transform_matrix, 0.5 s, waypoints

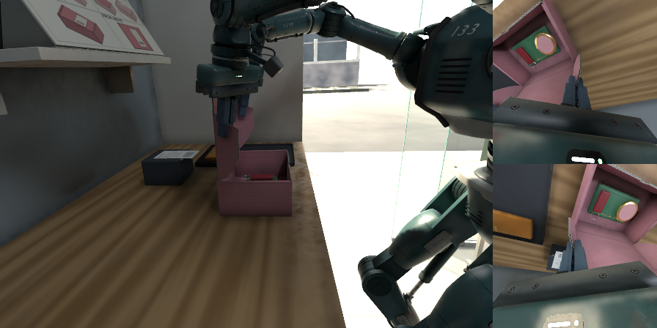R 573 -95 191, 19 11 -98, -53 85 0, 2. L 568 157 193, 17 -13 -98, 61 79 0, 2. Base. Camera 453 685 303, 14 -94 -32, -99 -13 -5
right matrix: -0.828 -0.529 0.185 0.573 -0.517 0.848 0.113 -0.095 -0.217 -0.002 -0.976 0.191; gripper: 0.002
left matrix: -0.774 0.610 0.170 0.568 0.596 0.793 -0.127 0.157 -0.212 0.003 -0.977 0.193; gripper: 0.002
base: 0.000 0.000 0.000

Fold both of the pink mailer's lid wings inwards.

right matrix: -0.957 -0.025 0.289 0.560 -0.024 1.000 0.010 -0.079 -0.289 0.002 -0.957 0.188; gripper: 0.000
left matrix: -0.958 0.125 0.257 0.555 0.124 0.992 -0.022 0.143 -0.258 0.011 -0.966 0.190; gripper: 0.000
base: 0.000 0.000 0.001
